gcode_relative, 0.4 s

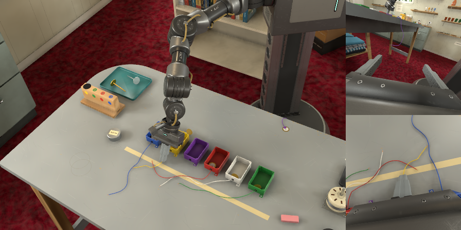R 625 -685 875, 38 -29 -88, -60 -80 1, 0. L 474 137 744, -14 -98 -13, -99 14 -3, 110. Camera 1514 -609 2062, -68 -2 -73, 7 99 -8

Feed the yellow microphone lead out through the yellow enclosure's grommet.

T1 G91 G1 X7.5 Y-7.2 Z3.0 A-0.8 B-1.6 C0.0 S0.0
